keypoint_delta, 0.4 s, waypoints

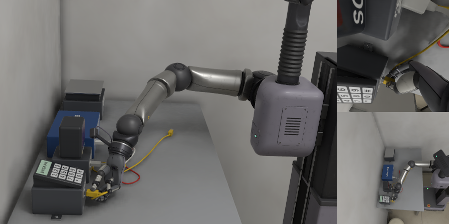R -149 607 1024, -48 13 -87, 20 98 4, 5, tips 9 32 103, 20 49 106, 6 52 106, -8 36 47. Base. Camera 649, 2 35 94, 100 -6 0

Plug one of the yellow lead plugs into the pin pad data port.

R491496498500503500497492499t511542469i495474486m498476486r500500500 B500500500
